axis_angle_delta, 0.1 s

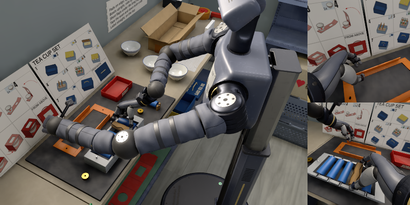R 464 47 88, 16 48 -86, 95 -33 0, 57, tips 15 -3 126, 15 93 127, 6 45 66, -10 42 58, -22 41 53. L 717 90 65, -16 -47 -87, -95 32 0, 30, tips 15 -24 124, 24 -70 125, 6 -69 125, -10 -40 66, -21 -39 60. Base. Camera 206 921 1055, 10 -73 -68, -99 -17 3

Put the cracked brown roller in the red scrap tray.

right position: -0.1 0.0 2.5; gripper: 4.0; thumb: 0.0 1.6 0.2; index: 0.0 -1.3 0.0; middle: 0.0 0.0 -0.2; ring: 0.0 0.0 -0.2; little: 0.0 0.0 0.0
left position: 0.0 0.0 0.0; gripper: 3.0; thumb: 0.0 0.0 0.0; index: 0.0 -0.1 0.0; middle: 0.0 0.0 0.0; ring: 0.0 0.0 0.0; little: 0.0 0.0 0.0
base: 0.0 0.0 0.0
